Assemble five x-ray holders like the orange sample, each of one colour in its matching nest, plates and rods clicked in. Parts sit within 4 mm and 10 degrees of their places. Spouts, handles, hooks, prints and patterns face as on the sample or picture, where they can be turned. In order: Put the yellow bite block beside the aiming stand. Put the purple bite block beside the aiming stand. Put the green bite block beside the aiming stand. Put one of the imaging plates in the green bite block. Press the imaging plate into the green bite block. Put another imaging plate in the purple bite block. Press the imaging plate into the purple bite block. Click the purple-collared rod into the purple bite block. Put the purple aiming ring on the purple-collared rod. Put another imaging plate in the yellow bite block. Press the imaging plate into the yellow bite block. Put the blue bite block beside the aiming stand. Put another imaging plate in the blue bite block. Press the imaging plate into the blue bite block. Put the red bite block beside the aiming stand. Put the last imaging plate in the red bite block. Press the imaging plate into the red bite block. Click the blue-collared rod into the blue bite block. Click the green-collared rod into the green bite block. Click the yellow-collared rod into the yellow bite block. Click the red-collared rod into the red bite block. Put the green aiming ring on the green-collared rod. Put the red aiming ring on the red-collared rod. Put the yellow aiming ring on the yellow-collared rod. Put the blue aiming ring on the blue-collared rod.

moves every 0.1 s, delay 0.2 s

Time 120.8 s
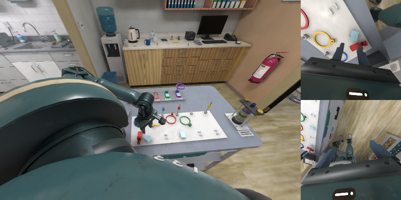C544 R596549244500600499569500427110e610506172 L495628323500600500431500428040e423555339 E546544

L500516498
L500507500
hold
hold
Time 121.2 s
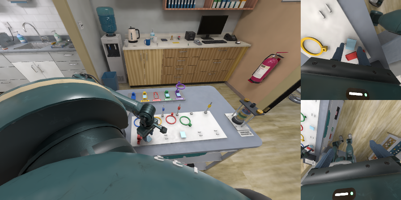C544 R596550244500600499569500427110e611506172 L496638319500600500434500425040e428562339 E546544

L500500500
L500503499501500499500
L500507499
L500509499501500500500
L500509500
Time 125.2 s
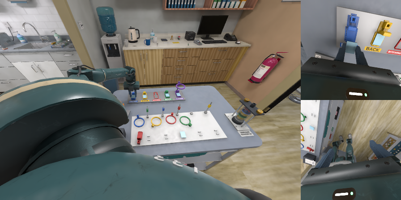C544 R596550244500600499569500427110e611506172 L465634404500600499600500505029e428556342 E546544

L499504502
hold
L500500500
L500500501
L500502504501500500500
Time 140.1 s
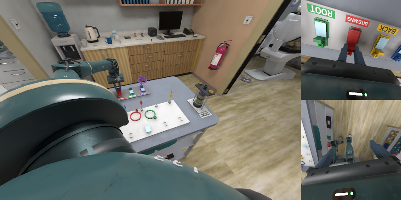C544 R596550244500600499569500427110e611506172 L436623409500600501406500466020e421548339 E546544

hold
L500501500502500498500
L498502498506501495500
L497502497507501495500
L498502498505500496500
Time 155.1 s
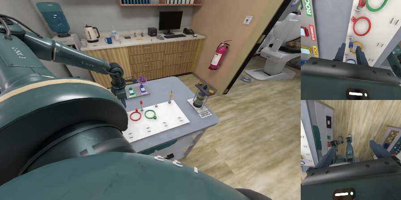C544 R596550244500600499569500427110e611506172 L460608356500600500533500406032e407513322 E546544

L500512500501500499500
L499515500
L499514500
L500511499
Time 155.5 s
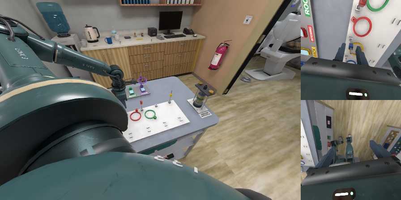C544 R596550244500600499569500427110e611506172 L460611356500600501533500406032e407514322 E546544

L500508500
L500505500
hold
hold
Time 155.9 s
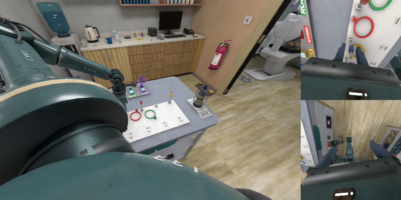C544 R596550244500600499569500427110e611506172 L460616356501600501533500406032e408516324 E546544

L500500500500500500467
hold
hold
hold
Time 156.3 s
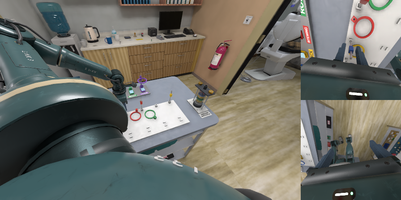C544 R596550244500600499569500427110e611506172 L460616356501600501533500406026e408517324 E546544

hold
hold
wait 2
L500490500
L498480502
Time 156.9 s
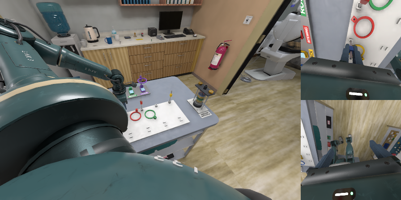C544 R596550244500600499569500427110e611506172 L460616356501600501533500406011e408517324 E546544

L485473510
L469473519
L457477525
L451484528e492495484
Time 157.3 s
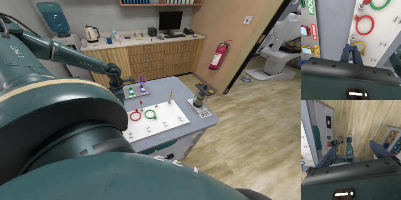C544 R596550244500600499569500427110e610506172 L455607358501600501533501406011e407512321 E546544

L449488530500500501500e493501490
L448490531
L448491530
L448492531
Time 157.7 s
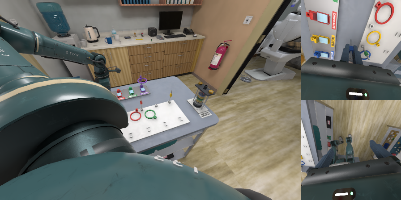C544 R596549244500600499569500427110e611506172 L435600370501600500534500406011e404508314 E546544

L448493531500501501500
L448495530
L448498530
L448503531
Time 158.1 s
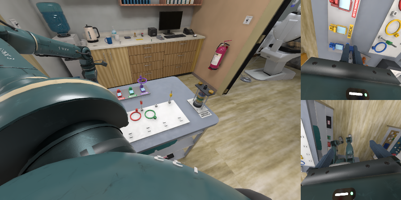C544 R596550244500600499569500427110e611506172 L413597383501600500533500406011e403512315 E546544

L455512527
L463521523
L477524514
L490521506500500502500
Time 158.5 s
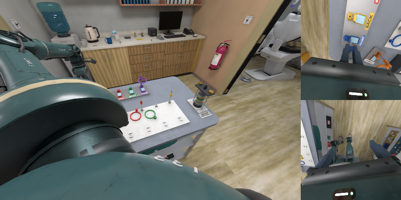C544 R596550244500600499569500427110e611506172 L392599395501600500533499406011e405523323 E546544

L497512502
hold
hold
hold
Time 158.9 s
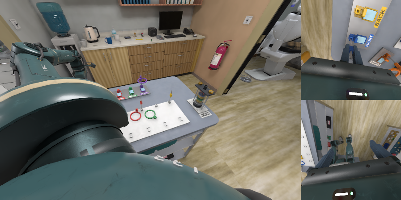C544 R596550244500600499569500427110e611506172 L388607398500600500533500406011e409531329 E546544

L500502499
L501504498501500499500
L501505498
L500504499
L500504500
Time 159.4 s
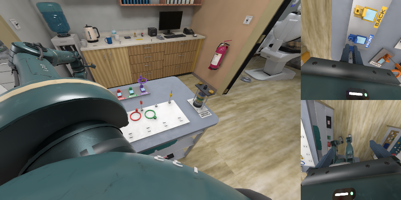C544 R596550244500600499569500427110e611506172 L388608397500600500533500406011e408531329 E546544

L500505501
L500506500
L500506500
L500506500
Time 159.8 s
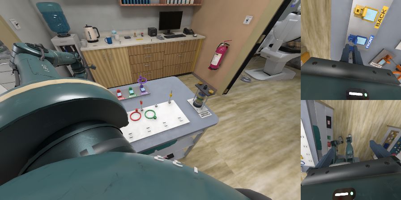C544 R596550244500600499569500427110e611506172 L388610397501600501533500406011e408531329 E546544

L500506500
L500505500
hold
hold
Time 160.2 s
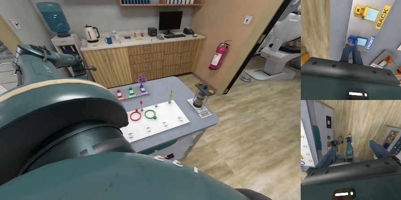C544 R596550244500600499569500427110e611506172 L388612397500600500533500406011e409533330 E546544

L500501500
L501504500
L502507499499501500500
L503512499
L505517498498501499500
L506522498497502499500
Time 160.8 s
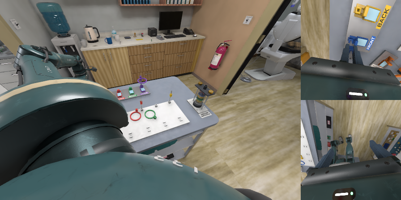C543 R596550244500600499569500427110e610506172 L388613398500600501533501406011e409534330 E546544

L508526498
hold
hold
hold
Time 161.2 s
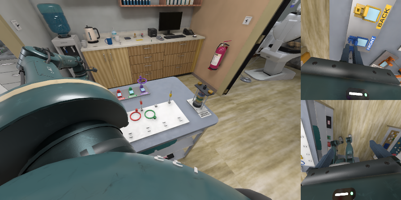C543 R596550244500600500569500427110e610506173 L388614398500600501533501405011e409534332 E546544

L503513499498501498500
L500503500499500499515
L499501500
L500501500
hold
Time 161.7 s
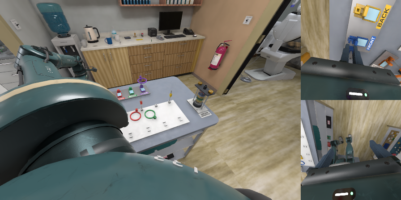C544 R596550244500600499569500427110e610506172 L388613398500600501532501405012e409533330 E546544

hold
hold
hold
hold
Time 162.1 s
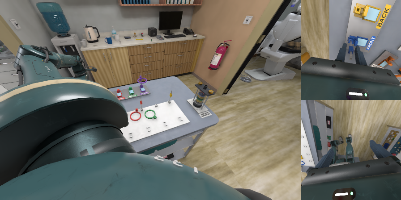C544 R596549244500600499569500427110e610506172 L388613397500600500533500405026e409533330 E546544

L500488500
L500474500500500500506
L500457500
L502450498e491482487
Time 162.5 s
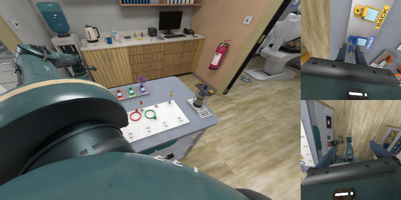C544 R596549244500600499569500427110e611506172 L388610397500600500532500405026e409532329 E546544

L512458487e487473478
L525473474500499499500
L533484463
L539491457
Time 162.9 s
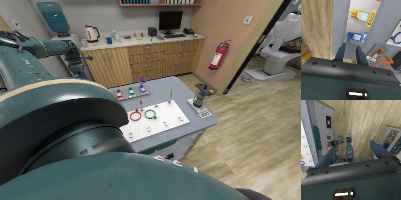C544 R596549244500600499569499427110e611506172 L392592394500600501532501405032e405523323 E546544

L542496455
L542499454
L542501454
L542503454
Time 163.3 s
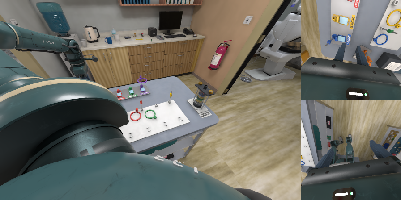C544 R596549244500600499569500427110e611506172 L408588376500600501533501406032e401507308 E546544

L543508455499500499500e502485482
L541515456
L534526463
L524536473
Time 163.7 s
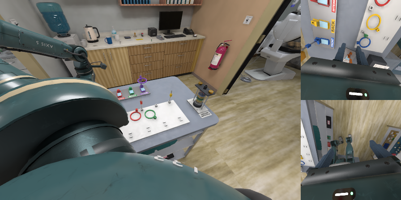C544 R596549244500600499569500427110e610506172 L428592355500600501533501405032e402497297 E546544

L515537485
L506531494
L501519498
L500507500
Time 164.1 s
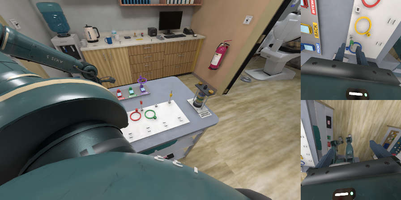C544 R596550244500600499569500427110e611506172 L435605347500600500533500406032e403497302 E546544

hold
hold
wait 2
L499506499
L498512499
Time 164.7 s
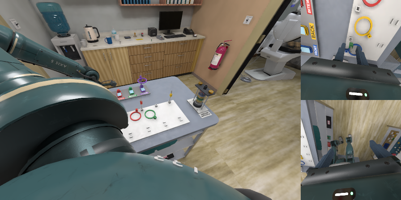C544 R596550244500600499569500427110e611506172 L435608347500600500533500406032e404499305 E546544

L499515499
L500515499
L500512499
L500509500
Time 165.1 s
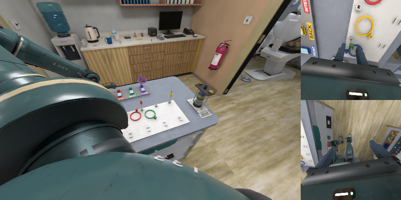C544 R596550244500600499569500427110e611506172 L435612347500600500533500405032e404501308 E546544

L500505500
hold
hold
L500500500499500500467
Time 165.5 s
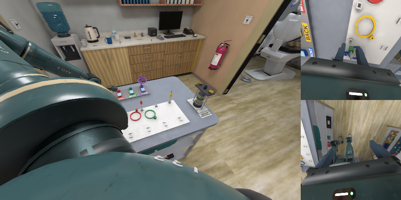C544 R596550244500600499569500427110e611506172 L435616347500600500533500406032e404503310 E546544

hold
L500500501500500500500
hold
hold
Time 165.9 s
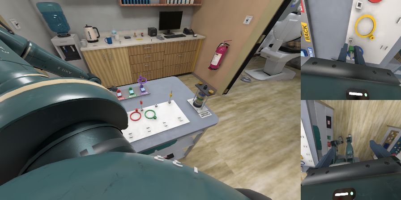C544 R596550244500600499569500427110e611506172 L434616347500600499533499406016e404503310 E546544

hold
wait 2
L500492500
L501483502
L505475514
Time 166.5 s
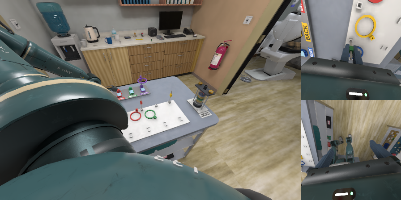C544 R596550244500600499569500427110e611506172 L434616347500600500533500406012e404503310 E546544

L509472530
L512476543
L515483550
L516488554500500501500
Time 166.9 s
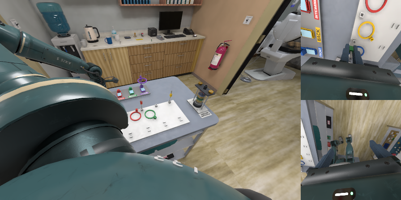C544 R596550244500600499569500427110e611506172 L437605355500600500533500406012e404501308 E546544

L517490556
L517491556
L517492556
L516493556501501501500
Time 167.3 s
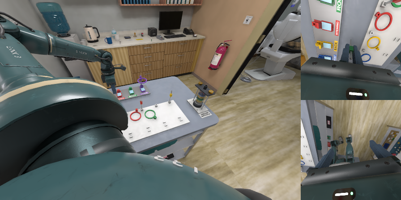C544 R596550244500600499569500427110e611506172 L444599378500600499533499406012e406512320 E546544

L516494555502501501500
L516498554e537577532
L515502552e555567532
L517509548
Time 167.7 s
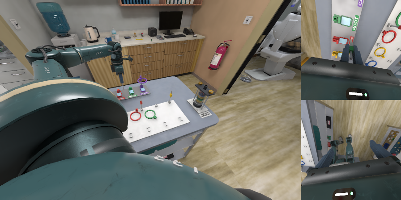C544 R596550244500600499569500427110e611506172 L451596401500600499532499405012e414536334 E546544

L515518541501500502500
L509520529
L504519515
L499512506
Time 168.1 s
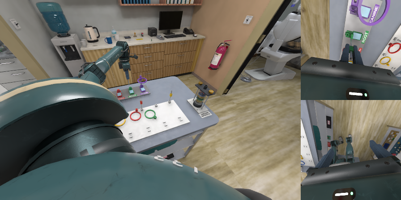C544 R596549244500600499569500427110e610506172 L457602419501600498533498406012e438555346 E546544

L499505503
hold
hold
hold
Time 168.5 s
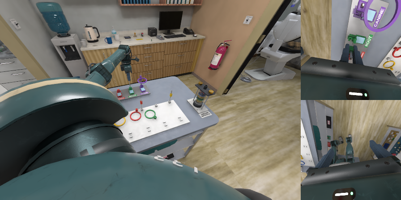C544 R596549244500600499569500427110e611506172 L457607421500600499533499406012e444556348 E546544

hold
L499500500
L499502500
L498504500500500499500
L498505501
L498505501
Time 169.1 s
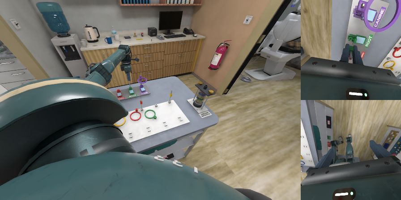C544 R596549244500600499569500427110e610506172 L457607421499600500533500406012e444556348 E546544

L500505500
L500505499
L500505500
L500506500
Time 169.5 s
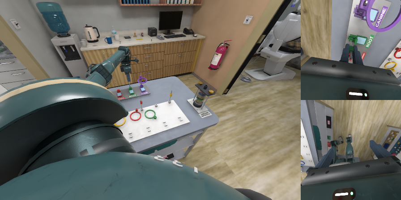C544 R596549244500600499569500427110e610506172 L456609422500600499533499406012e444557348 E546544

L500506500
L500506500
L500505500
hold
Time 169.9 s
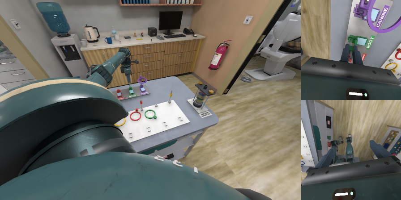C544 R596549244500600499569500427110e610506172 L456612422500600499533499406012e444557348 E546544

hold
hold
L500503500
L500507499
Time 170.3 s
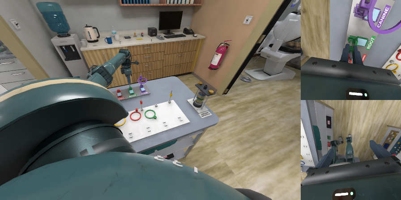C544 R596549244500600499569500427110e611506172 L456613422500600499533499406012e445558348 E546544

L500511498499500500500
L500516497498500501500
L500521497
L500524496497501501500
